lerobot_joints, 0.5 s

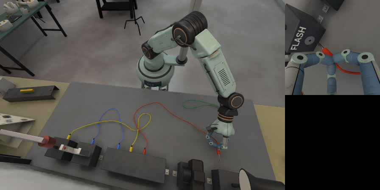R joints -48 34 94 103 -38 104, 510 395 53, 68 -1 -73, -73 -6 -68, 0, tips 0 -6 131, 9 3 134, -9 3 133. Torso joints 205. Base. Camera 683 114 753, -51 -18 -84, -18 98 -9
{"j1.pos": -47.6, "j2.pos": 34.4, "j3.pos": 93.8, "j4.pos": 103.0, "j5.pos": -37.9, "j6.pos": 103.8, "grip.pos": 0, "thumb_x.pos": 0.0, "thumb_y.pos": -5.8, "thumb_z.pos": 130.7, "index_x.pos": 9.0, "index_y.pos": 2.9, "index_z.pos": 133.9, "middle_x.pos": -8.9, "middle_y.pos": 3.1, "middle_z.pos": 133.3, "t1.pos": 205.0, "forward.pos": 0.0, "left.pos": 0.0, "turn_left.pos": 0.0}

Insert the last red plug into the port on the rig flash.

{"j1.pos": -48.4, "j2.pos": 41.6, "j3.pos": 83.4, "j4.pos": 103.6, "j5.pos": -41.7, "j6.pos": 107.7, "grip.pos": 8, "thumb_x.pos": 0.0, "thumb_y.pos": 8.0, "thumb_z.pos": 119.5, "index_x.pos": -14.9, "index_y.pos": -8.9, "index_z.pos": 110.5, "middle_x.pos": 14.1, "middle_y.pos": -8.7, "middle_z.pos": 111.0, "t1.pos": 205.1, "forward.pos": 0.1, "left.pos": 0.0, "turn_left.pos": 0.0}
